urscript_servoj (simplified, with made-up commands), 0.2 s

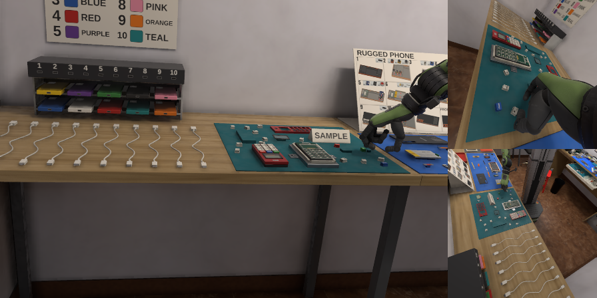R joints -43 44 92 -20 60, 218 -442 22, -2 1 -100, 93 -36 -3, 12, tips 17 28 106, 17 66 108, 6 44 74, -10 40 66. Torso joints 864. Base. Camera 608 665 355, 3 -95 -31, -100 -5 7
servoj([-0.7555, 0.7664, 1.6048, -0.3476, 1.0461])
rq_move(222)
set_thumb([0.017, 0.028, 0.106])
set_index([0.017, 0.066, 0.108])
set_middle([0.006, 0.044, 0.074])
set_ring([-0.010, 0.040, 0.066])
set_torso([0.864])
set_base([0.000, 0.000, 0.0000])

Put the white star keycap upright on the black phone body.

servoj([-0.7736, 0.7686, 1.6111, -0.3346, 1.0611])
set_thumb([0.017, 0.027, 0.107])
set_base([0.000, 0.000, 0.0006])
